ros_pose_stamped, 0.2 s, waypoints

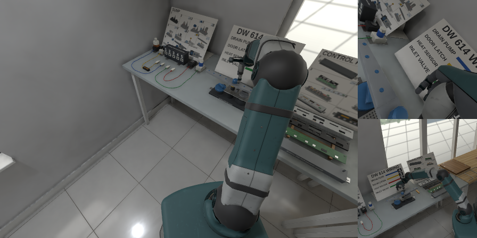R 657 -295 140, -1 0 -100, 89 -46 -1, 44, tips 10 3 124, 15 80 126, 7 44 74. Base. Camera 14 159 657, 61 -11 -78, -18 -98 0
pose: {position: {x: 0.6574, y: -0.2948, z: 0.1404}, orientation: {x: -0.854, y: -0.521, z: 0.003, w: 0.001}}
gripper: {position: 0.0442}
thumb: {thumb_x: 0.0103, thumb_y: 0.0027, thumb_z: 0.1238}
index: {index_x: 0.0149, index_y: 0.0799, index_z: 0.1257}
middle: {middle_x: 0.0066, middle_y: 0.0438, middle_z: 0.0739}
base: {forward: 0.0000, left: 0.0000, turn_left: 0.000}

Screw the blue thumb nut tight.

pose: {position: {x: 0.6475, y: -0.2930, z: 0.1604}, orientation: {x: -0.833, y: -0.552, z: 0.023, w: -0.015}}
gripper: {position: 0.0330}
thumb: {thumb_x: 0.0162, thumb_y: 0.0111, thumb_z: 0.1249}
index: {index_x: 0.0160, index_y: 0.0714, index_z: 0.1247}
middle: {middle_x: 0.0066, middle_y: 0.0438, middle_z: 0.0719}
base: {forward: -0.0001, left: 0.0000, turn_left: 0.001}
